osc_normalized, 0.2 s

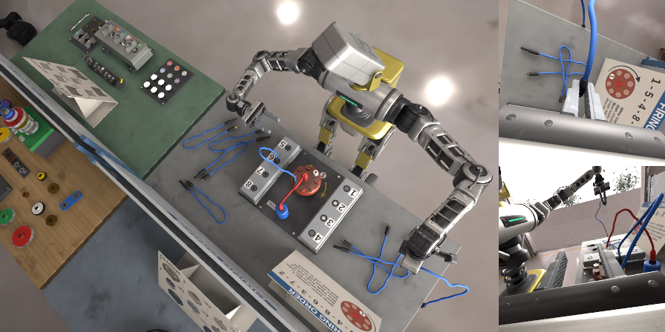R 338 -202 286, -5 100 5, 100 5 0, 51. L 479 491 337, 13 19 -97, 98 9 15, 10. Base. Camera 766 306 1539, -17 -34 -92, -64 75 -16

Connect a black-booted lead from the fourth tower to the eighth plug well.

[0.000, 0.000, 0.000, 0.000, 0.000, 0.000, 0.08, -0.043, -0.128, 0.134, 0.137, 0.006, -0.327, 1.00, 0.000, 0.000, 0.000]
